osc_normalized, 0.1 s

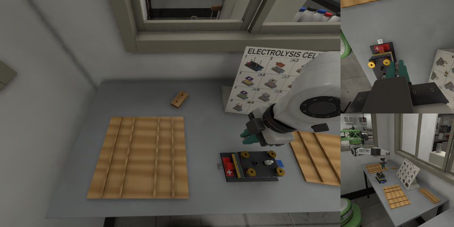R 650 -56 150, 1 0 -100, 100 5 1, 12. Base. Camera 511 197 523, 52 2 -85, 3 -100 0

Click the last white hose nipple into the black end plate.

[-0.107, -0.073, -0.013, 0.000, 0.000, 0.000, 0.99, 0.000, 0.000, 0.000]
